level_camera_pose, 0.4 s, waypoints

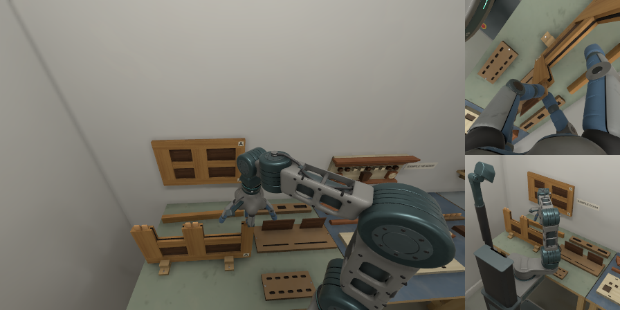R 58 499 372, 0 100 6, -5 -6 100, 0, tips 0 -8 155, 98 0 156, 0 11 157, -98 0 156. Base. Camera 783, 0 52 86, 100 0 0
R515625343500600506495494600000t500500500i500500500m500500500r500500500 B500500500

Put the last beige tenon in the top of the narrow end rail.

R515631343501600506495494600000t500533472m500450445
